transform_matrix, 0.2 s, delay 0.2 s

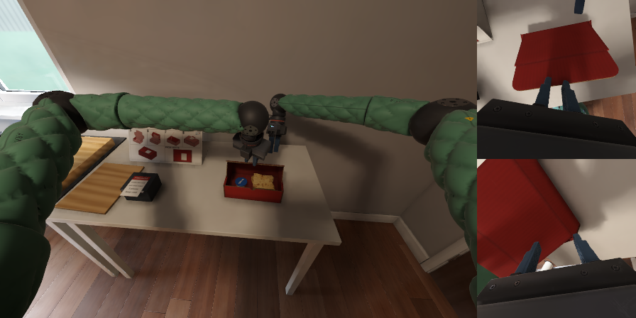R 834 -96 158, -47 6 -88, 77 -46 -45, 64. L 645 6 241, 34 -2 -94, -41 -90 -13, 22. Base. Head 5 38. Camera 152 7 639, 78 7 -62, 9 -100 0
right matrix: 0.434 0.767 -0.473 0.834 0.885 -0.462 0.062 -0.096 -0.171 -0.445 -0.879 0.158; gripper: 0.064
left matrix: 0.847 -0.409 0.340 0.645 -0.428 -0.903 -0.020 0.006 0.315 -0.128 -0.940 0.241; gripper: 0.022
base: 0.000 0.000 0.000
head: 0.088 0.662

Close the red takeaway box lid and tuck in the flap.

right matrix: 0.087 0.703 -0.706 0.829 0.996 -0.075 0.048 -0.022 -0.019 -0.707 -0.707 0.116
left matrix: 0.846 -0.409 0.341 0.645 -0.428 -0.904 -0.022 0.008 0.317 -0.127 -0.940 0.241
base: 0.000 0.000 -0.001
